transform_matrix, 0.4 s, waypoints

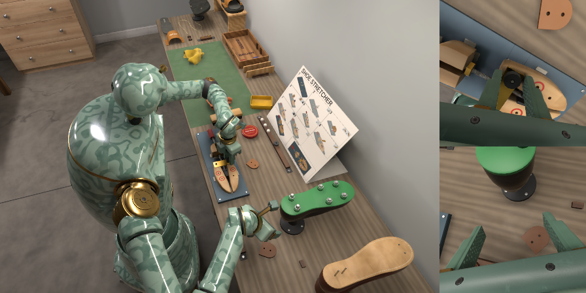R 474 -245 120, 50 29 -82, 50 -87 0, 84. L 405 88 67, 1 0 -100, 41 -91 1, 31. Base. Camera 292 -664 1015, 7 66 -75, 99 -15 -4
right matrix: 0.706 0.499 0.502 0.474 0.408 -0.866 0.288 -0.245 0.578 0.002 -0.816 0.120; gripper: 0.084
left matrix: 0.910 0.414 0.013 0.405 0.414 -0.910 -0.002 0.088 0.011 0.007 -1.000 0.067; gripper: 0.031
base: 0.000 0.000 0.000

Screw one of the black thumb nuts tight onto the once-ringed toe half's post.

right matrix: 0.706 0.499 0.502 0.474 0.408 -0.866 0.288 -0.246 0.579 0.002 -0.816 0.120
left matrix: 0.185 0.983 0.007 0.405 0.983 -0.185 -0.004 0.088 -0.002 0.008 -1.000 0.066
base: 0.000 0.000 -0.001
